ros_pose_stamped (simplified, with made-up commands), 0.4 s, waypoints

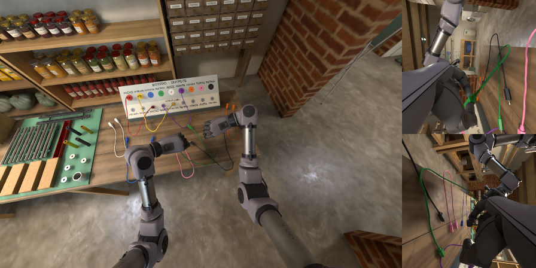R 560 -29 933, 43 61 -67, -73 67 14, 13, tips 15 27 109, 23 66 110, 5 44 74, -11 40 66, -27 37 60. L 495 90 945, 73 -22 -64, 13 97 -19, 4, tips 16 -31 109, 22 -55 110, 5 -45 63, -12 -43 56, -28 -41 50. Base. Head 0 63. Camera 223 0 1538, 45 0 -89, 0 -100 0
right_pose: {position: {x: 0.5600, y: -0.0287, z: 0.9328}, orientation: {x: -0.345, y: 0.846, z: 0.220, w: 0.342}}
right_gripper: {position: 0.0128}
right_thumb: {thumb_x: 0.0154, thumb_y: 0.0270, thumb_z: 0.1087}
right_index: {index_x: 0.0226, index_y: 0.0659, index_z: 0.1096}
right_middle: {middle_x: 0.0050, middle_y: 0.0438, middle_z: 0.0742}
right_ring: {ring_x: -0.0113, ring_y: 0.0399, ring_z: 0.0661}
right_little: {little_x: -0.0270, little_y: 0.0373, little_z: 0.0599}
left_pose: {position: {x: 0.4947, y: 0.0899, z: 0.9454}, orientation: {x: 0.018, y: 0.906, z: -0.115, w: 0.406}}
left_gripper: {position: 0.0039}
left_thumb: {thumb_x: 0.0156, thumb_y: -0.0310, thumb_z: 0.1085}
left_index: {index_x: 0.0216, index_y: -0.0548, index_z: 0.1096}
left_middle: {middle_x: 0.0050, middle_y: -0.0450, middle_z: 0.0626}
left_ring: {ring_x: -0.0118, ring_y: -0.0434, ring_z: 0.0557}
left_little: {little_x: -0.0279, little_y: -0.0409, little_z: 0.0502}
base: {forward: 0.0000, left: 0.0000, turn_left: 0.000}
head: {pan: -0.001, tilt: 1.099}

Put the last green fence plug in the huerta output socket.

right_pose: {position: {x: 0.5857, y: 0.0164, z: 0.8731}, orientation: {x: -0.261, y: 0.876, z: 0.187, w: 0.361}}
right_thumb: {thumb_x: 0.0159, thumb_y: 0.0262, thumb_z: 0.1094}
right_index: {index_x: 0.0225, index_y: 0.0666, index_z: 0.1100}
right_middle: {middle_x: 0.0050, middle_y: 0.0438, middle_z: 0.0743}
right_ring: {ring_x: -0.0115, ring_y: 0.0405, ring_z: 0.0656}
right_little: {little_x: -0.0270, little_y: 0.0373, little_z: 0.0600}
left_pose: {position: {x: 0.4952, y: 0.0899, z: 0.9457}, orientation: {x: 0.018, y: 0.906, z: -0.115, w: 0.406}}
left_gripper: {position: 0.0000}
left_thumb: {thumb_x: 0.0177, thumb_y: -0.0410, thumb_z: 0.1036}
left_index: {index_x: 0.0216, index_y: -0.0468, index_z: 0.1055}
left_middle: {middle_x: 0.0050, middle_y: -0.0450, middle_z: 0.0627}
left_ring: {ring_x: -0.0117, ring_y: -0.0431, ring_z: 0.0550}
left_little: {little_x: -0.0276, little_y: -0.0405, little_z: 0.0506}
base: {forward: 0.0001, left: 0.0000, turn_left: 0.000}
